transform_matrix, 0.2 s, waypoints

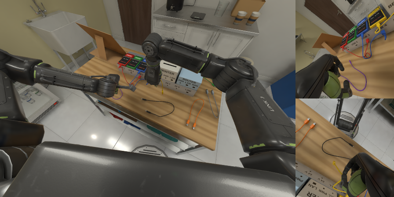R 498 -7 188, 60 -29 -75, -71 24 -66, 0, tips 18 39 108, 19 51 109, 7 45 62, -10 43 55, -22 42 50. L 451 244 138, 16 23 -96, -97 -16 -20, 16, tips 17 -25 106, 17 -69 108, 6 -44 74, -10 -40 66, -22 -39 59. Base. Head 7 57. Camera 94 11 604, 54 7 -84, 12 -99 0
right matrix: -0.369 -0.713 0.596 0.498 -0.927 0.240 -0.287 -0.007 0.061 -0.658 -0.750 0.188; gripper: 0.000; thumb: 0.018 0.039 0.108; index: 0.019 0.051 0.109; middle: 0.007 0.045 0.062; ring: -0.010 0.043 0.055; little: -0.022 0.042 0.050
left matrix: 0.196 -0.967 0.163 0.451 -0.962 -0.156 0.225 0.244 -0.192 -0.201 -0.960 0.138; gripper: 0.016; thumb: 0.017 -0.025 0.106; index: 0.017 -0.069 0.108; middle: 0.006 -0.044 0.074; ring: -0.010 -0.040 0.066; little: -0.022 -0.039 0.059
base: 0.000 0.000 0.000
head: 0.122 0.991

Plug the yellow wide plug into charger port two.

right matrix: -0.544 -0.732 0.410 0.503 -0.835 0.428 -0.345 -0.009 0.077 -0.530 -0.845 0.193; thumb: 0.019 0.050 0.101; index: 0.022 0.040 0.101; middle: 0.007 0.045 0.063; ring: -0.010 0.043 0.056; little: -0.021 0.042 0.051
left matrix: -0.008 -0.977 0.212 0.442 -0.956 0.069 0.285 0.222 -0.293 -0.201 -0.935 0.131; little: -0.021 -0.039 0.059
